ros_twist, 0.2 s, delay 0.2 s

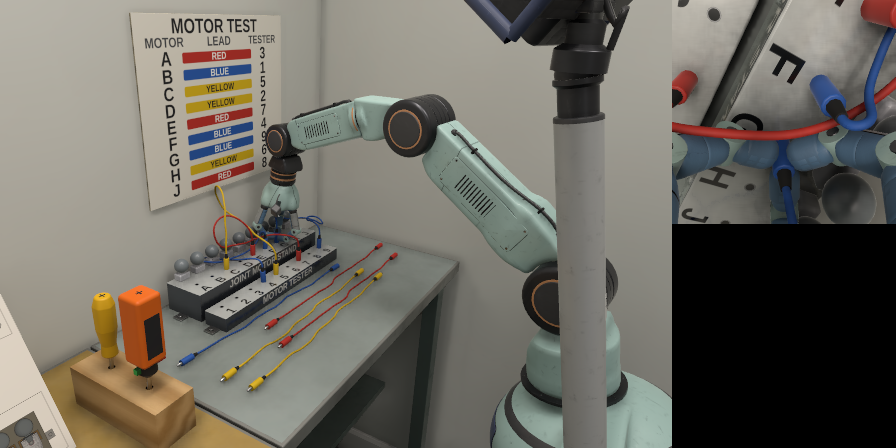R 630 -86 71, 13 1 -99, 99 1 13, 7, tips 0 -12 132, 9 5 131, -9 6 131. Base. Camera -106 853 587, 48 -80 -37, -85 -53 3

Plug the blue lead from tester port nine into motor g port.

twist: {linear: {x: 0.000, y: 0.000, z: 0.029}, angular: {x: 0.00, y: 0.00, z: 0.00}}
gripper: {position: 0.000}
thumb: {thumb_x: 0.000, thumb_y: -0.075, thumb_z: 0.045}
index: {index_x: 0.081, index_y: 0.045, index_z: 0.069}
middle: {middle_x: -0.083, middle_y: 0.050, middle_z: 0.069}
cmd_vel: {linear: {x: 0.000, y: 0.000}, angular: {z: 0.00}}
